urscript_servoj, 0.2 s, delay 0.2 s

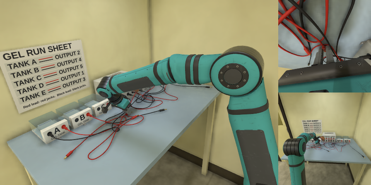R joints 7 14 96 -31 76 106, 746 -198 17, -13 -49 -86, 97 -25 0, 11. Camera 258 506 505, 46 -80 -40, -88 -47 -7
servoj([0.1242, 0.2383, 1.6780, -0.5413, 1.3328, 1.8556])
rq_move(230)

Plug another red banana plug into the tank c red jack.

servoj([0.1247, 0.2266, 1.6442, -0.5350, 1.3715, 1.8306])
rq_move(255)
